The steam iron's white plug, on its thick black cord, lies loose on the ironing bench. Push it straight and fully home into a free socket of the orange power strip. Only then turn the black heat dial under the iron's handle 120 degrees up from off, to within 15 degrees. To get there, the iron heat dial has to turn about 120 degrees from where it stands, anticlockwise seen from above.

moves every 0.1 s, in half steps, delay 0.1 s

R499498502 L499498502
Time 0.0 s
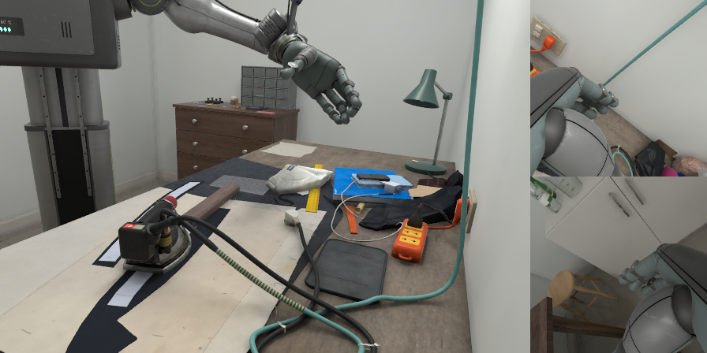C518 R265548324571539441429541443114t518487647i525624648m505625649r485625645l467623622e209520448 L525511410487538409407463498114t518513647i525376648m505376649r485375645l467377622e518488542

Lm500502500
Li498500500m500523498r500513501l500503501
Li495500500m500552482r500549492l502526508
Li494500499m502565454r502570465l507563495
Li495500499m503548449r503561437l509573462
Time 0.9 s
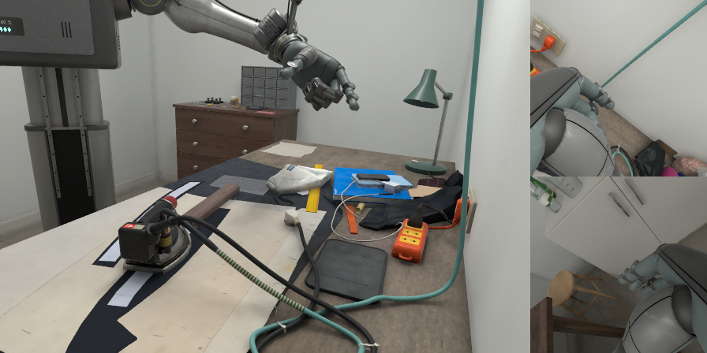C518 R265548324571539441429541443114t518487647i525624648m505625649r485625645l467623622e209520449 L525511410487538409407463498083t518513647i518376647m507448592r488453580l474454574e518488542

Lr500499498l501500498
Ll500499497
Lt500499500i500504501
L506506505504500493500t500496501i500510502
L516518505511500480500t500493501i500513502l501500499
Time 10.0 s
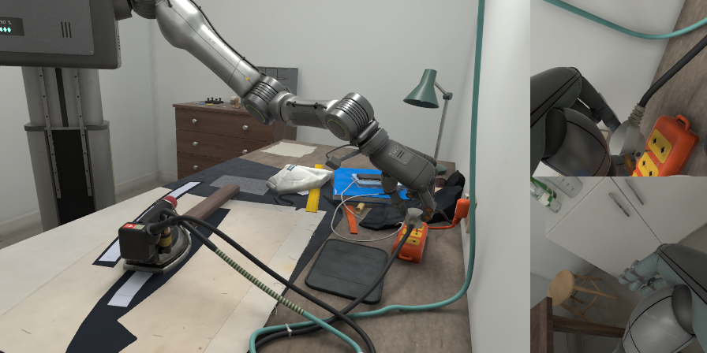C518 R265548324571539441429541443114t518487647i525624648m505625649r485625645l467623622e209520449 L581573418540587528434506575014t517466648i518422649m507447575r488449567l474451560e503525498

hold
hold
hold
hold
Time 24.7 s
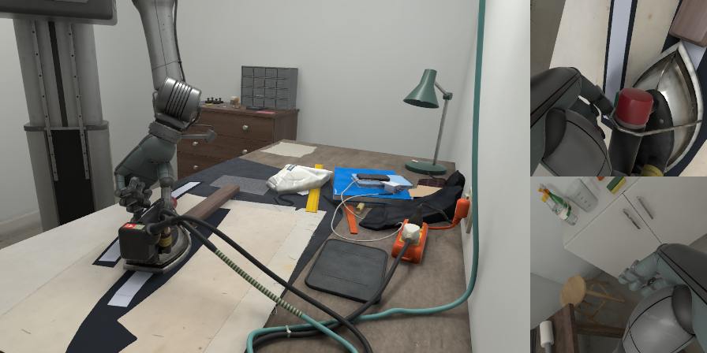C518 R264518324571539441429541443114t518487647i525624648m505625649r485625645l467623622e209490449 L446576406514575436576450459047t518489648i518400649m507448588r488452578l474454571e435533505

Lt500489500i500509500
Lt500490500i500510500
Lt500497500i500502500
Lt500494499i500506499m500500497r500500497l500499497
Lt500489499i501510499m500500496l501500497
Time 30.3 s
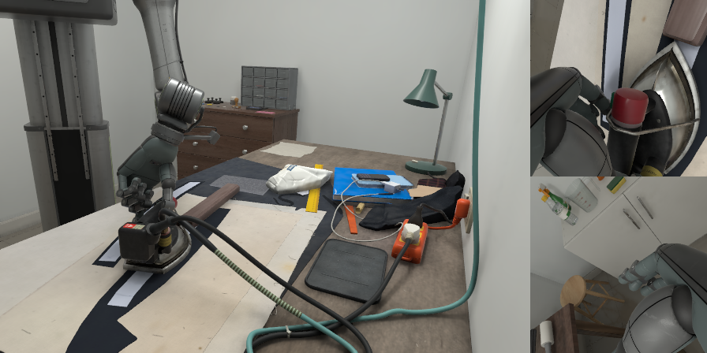C518 R264518324571539441429541443114t518487647i525624648m505625649r485625645l467623622e209490449 L447577407510576435574451454048t518489648i518399649m507448588r488452578l474454571e437533504

hold
Lt499498500i500502500
Lt499494500i500506500
Lt500491500i500509500
Lt500489500i500511500
Lt500498500i500502500l501500500
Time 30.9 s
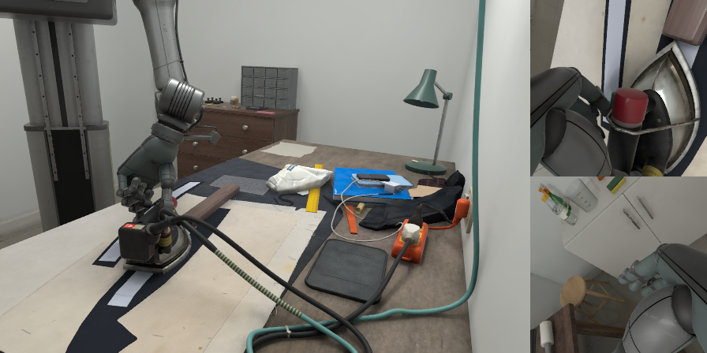C518 R264518324571539441429541443114t518487647i525624648m505625649r485625645l467623622e209490449 L447577407510576435574451454040t518484648i518405649m507448588r488452578l474454571e437533504

Lt500495500i501505500m500500498r500500498l501500498
Lt500490499i502510499m500500496r500500496l501499497
Lt500489499
Lt500487498i501513498m500500496r500500497l501499497
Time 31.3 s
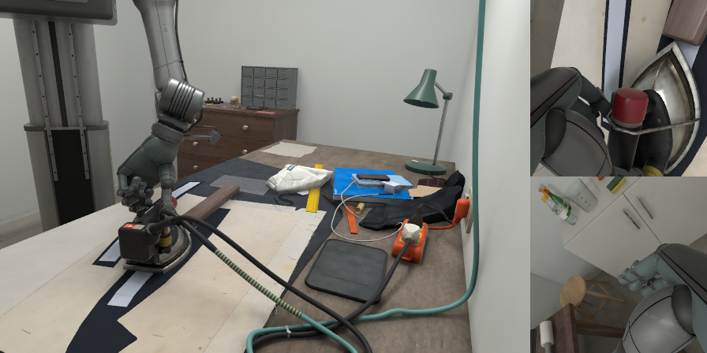C518 R264518324571539441429541443114t518487647i525624648m505625649r485625645l467623622e209490449 L447577407510576435574451454037t519483648i518406649m507448585r488452575l475453568e437533504

Lm500500496r500500497l501499497
Lt499487498m500500496r500500497
Lm500500496r500500497l500500497
Lm500500496r500499497l500500497
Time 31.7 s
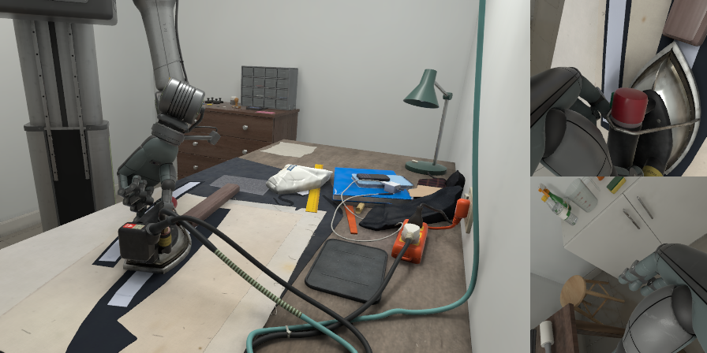C518 R264518324571539441429541443114t518487647i525624648m505625649r485625645l467623622e209490449 L447577407510576435574451454036t519482648i517407649m508448580r489452572l475452565e437533504

hold
Lt498488499i502513499m500499497r499499497l500499498
L500498500498496499500
L498500499498490499500
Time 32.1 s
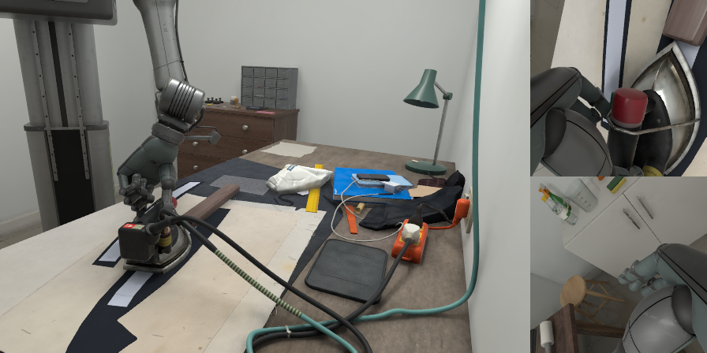C518 R264518324571539441429541443114t518487647i525624648m505625649r485625645l467623622e209490449 L447577407510576435575451455037t519481648i518407649m508447576r488451568l474451562e437533504

L497500497499482498500t497488498m500499499r500499498l500499499
L496500495499478498500
L496500495499478498500
L496500495497478497500r500498499
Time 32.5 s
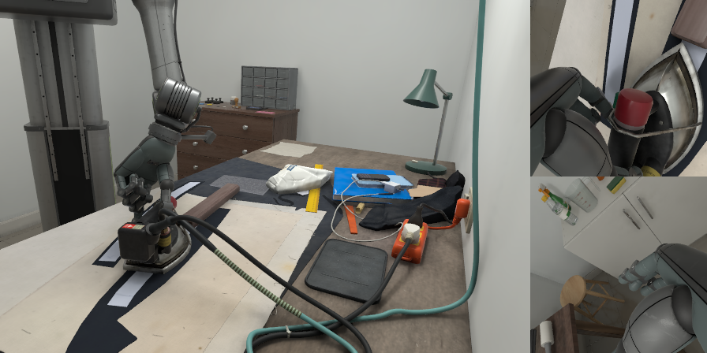C518 R264518324571539441429541443114t518487647i525624648m505625649r485625645l467623622e209490448 L446577406517576437579451462037t519481648i518407649m507446575r488450567l474450561e434534505

L498498494497478497500
L498498494499476496500
L500498494499478496500
L500498494498478494500
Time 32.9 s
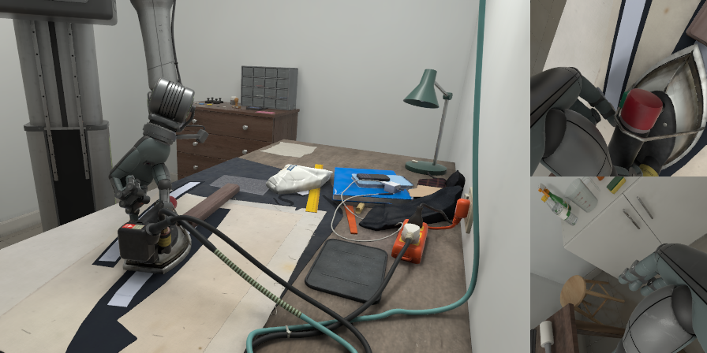C518 R264518324571539441429541443114t518487647i525624648m505625649r485625645l467623622e209490448 L446577405526575439582450473035t519480648i518408649m508446575r488449566l474450561e430534505

L501498496498482494500
hold
hold
hold
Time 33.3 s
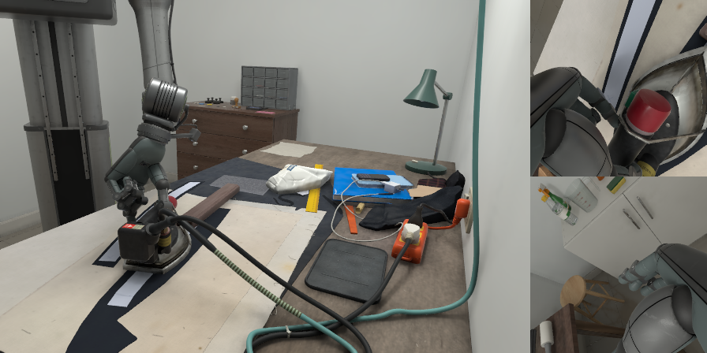C518 R264518324571539441429541443114t518487647i525624648m505625649r485625645l467623622e209490448 L446577404532574441583448480033t519478647i518409649m507446575r488449566l474450561e427534505

hold
Lt497492499
Lt497489499i502513498
hold
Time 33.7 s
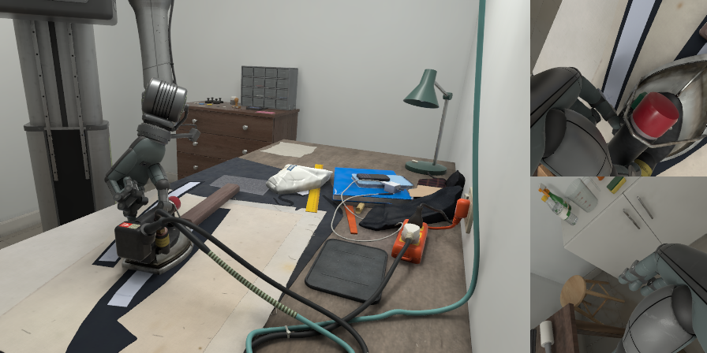C518 R264518324571539441429541443114t518487647i525624648m505625649r485625645l467623622e209490448 L447577404532574441583448480030t518477647i518412649m507446575r488449566l474450561e427534505

Lt498489498i502512498
Lt498489498i501511498
Lt501490499i501509499
Lt501495500i500504500
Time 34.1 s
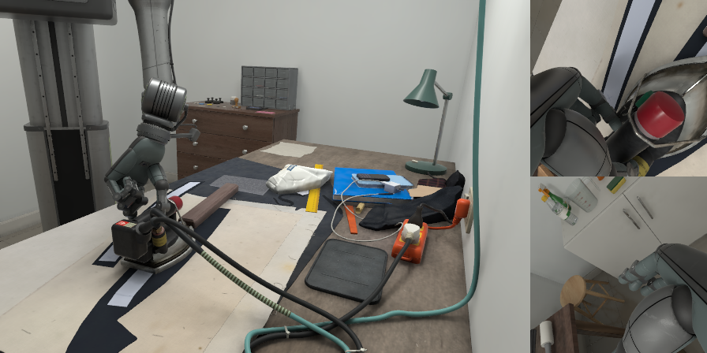C518 R264518324571539441429542443114t518487647i525624648m505625649r485625645l467623622e209490449 L447577404532574441583448480020t518471647i519420648m507446575r488449566l474450561e427534505

Lt501499500i500499500
Lt500501500i499495501m500501502r500501502l501501501
Lt500497500i500499501m500501503r500502503l501501503
Lt500498500i500499501m500501504r500501502l501501502
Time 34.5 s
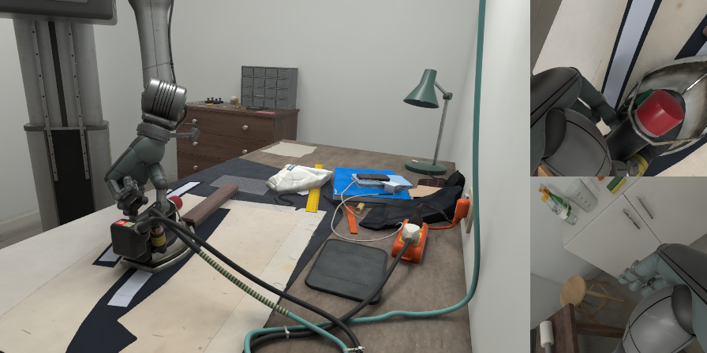C518 R264518324571539441429541443114t518487647i525624648m505625649r485625645l467623622e209490448 L447576404532574441583448480021t518472647i518420648m508447577r488450568l474451562e427534505

Lt500502501i500495501m500501505r500501502l501501502
L501498504t500511501i500486501m500501506r500501502l500501502
L501498502t500516500i500480500r500502508l501502507
L500496500t500515500i500483500l500501506
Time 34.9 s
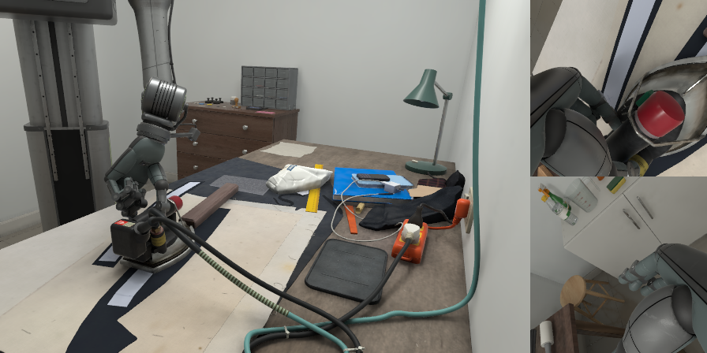C518 R264518324571539441429541443114t518487647i525624648m505625649r485625645l467623622e209490448 L446577404532574441583448480030t518477648i518411650m508448582r488451571l474452564e427534505

Lm500500505
L501494498i500497500m500500505r500500503l500500502
L502494499
Li500501500
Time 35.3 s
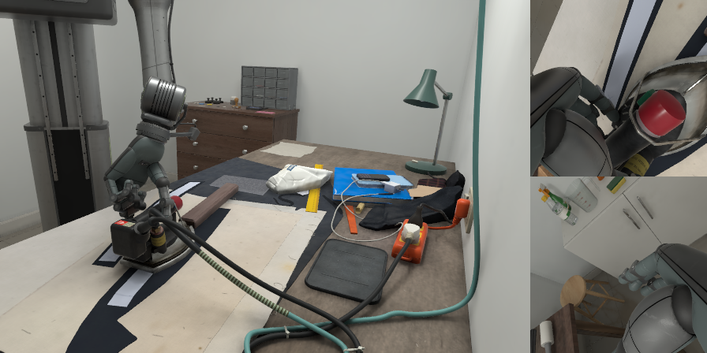C518 R264518324571539441429542443114t518487647i525624648m505625649r485625645l467623622e209490448 L446576404532574441583448480048t518490648i518399649m507448588r488452578l475453570e427534504

L501494502
L501496504
L499496511501504502500
L497498518502508501500
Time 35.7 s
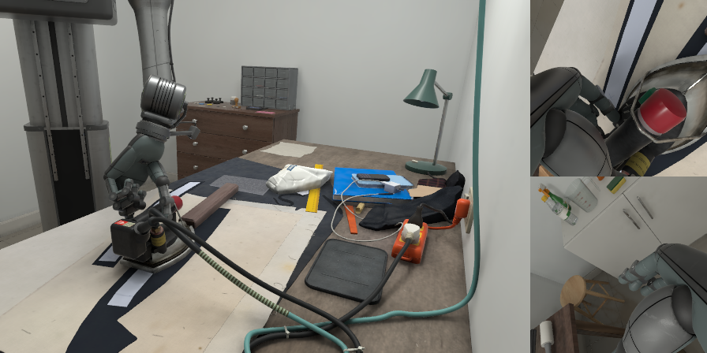C518 R264518324571539441429541443114t518487647i525624648m505625649r485625645l467623622e209490448 L446575404532574441583448480048t518490648i518399649m507448588r488452579l475454571e427534504

L495500525503512503500
L498502528505516503500
L502504529504518501500
L508504525504520499500
